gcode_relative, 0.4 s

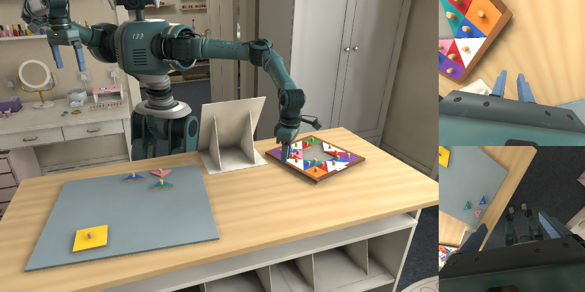R 416 18 405, 0 0 -100, 0 -100 0, 110. L 172 716 101, 0 -5 -100, 100 6 -1, 24. Base. Camera 1074 1006 613, -76 -47 -45, -51 86 -4

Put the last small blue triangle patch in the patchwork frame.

T2 G91 G1 X67.1 Y-68.1 Z4.4 A-1.9 B-0.5 C-0.5 S23.6
